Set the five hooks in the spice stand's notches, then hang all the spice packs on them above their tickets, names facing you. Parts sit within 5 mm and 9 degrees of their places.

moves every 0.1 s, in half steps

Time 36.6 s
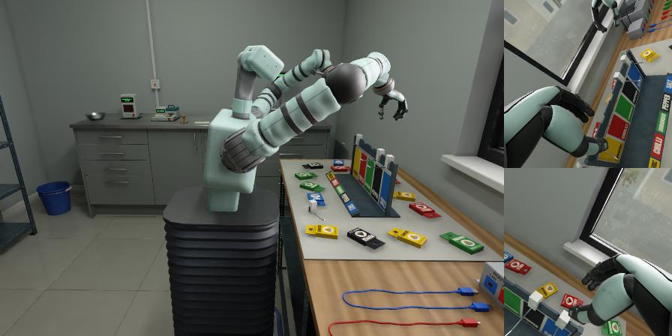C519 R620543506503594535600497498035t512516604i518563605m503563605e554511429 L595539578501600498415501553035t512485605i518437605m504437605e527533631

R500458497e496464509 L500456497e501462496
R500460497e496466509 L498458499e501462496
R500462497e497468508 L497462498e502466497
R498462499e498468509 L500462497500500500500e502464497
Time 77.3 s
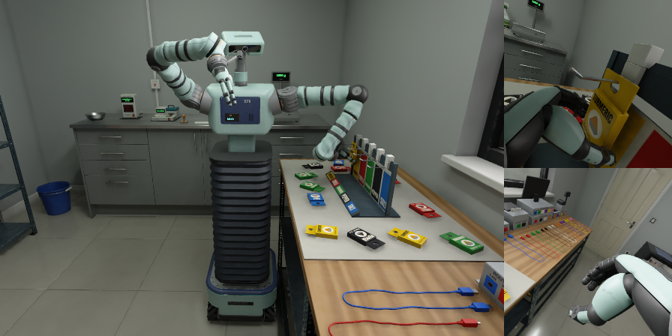C519 R487528485534594497497498400035t512516604i518563605m503563605e412496555 L621608592590543501500503400065t513502605i518425605m503425605e616532582

Lt500498500
L490496503
L481496505
L465496506500498500500
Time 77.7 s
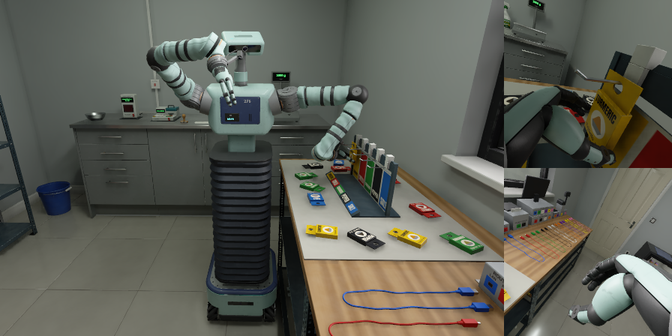C519 R487528485534594497497498400035t512516604i518563605m503563605e412496555 L620608592590543501500502400065t513500605i518422605m503422605e616533581

L452496504
L442496503
L435494503
L436486504
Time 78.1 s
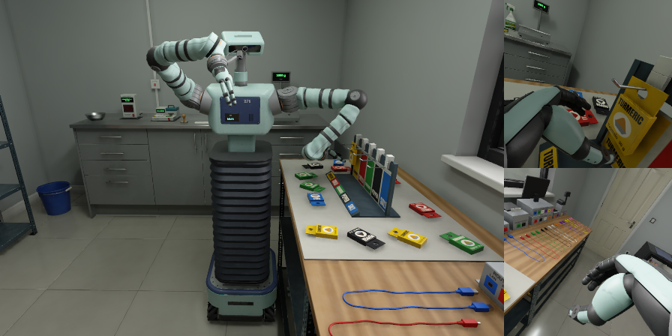C519 R486528485534594497497498400035t512516604i518563605m503563605e412496555 L608608592590543502501502400065t513500605i518422605m503422605e613537574

L442478503
L455476503
L470478503
L486486502
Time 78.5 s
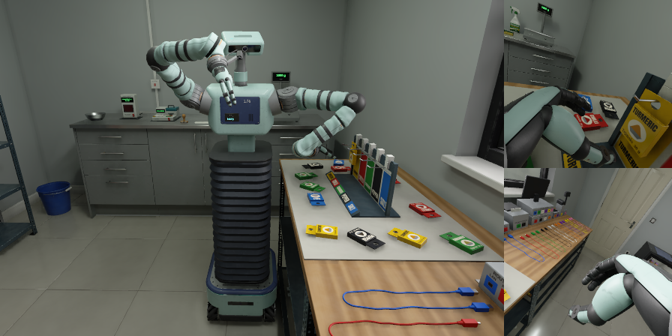C519 R486528485534594497497498400035t512516604i518563605m503563605e412496555 L598604593590543502501502400065t513500605i518422605m503422605e610539569

hold
L498498503500500500500
hold
L499496502
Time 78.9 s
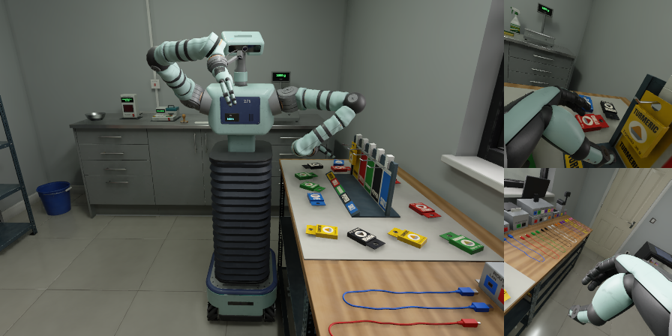C519 R487528485534594497497498400035t512516604i518563605m503563605e412496555 L597603593590543502501503400065t513500605i518422605m503422605e610539569

B501498504
B504496512
B507493521
B510490530
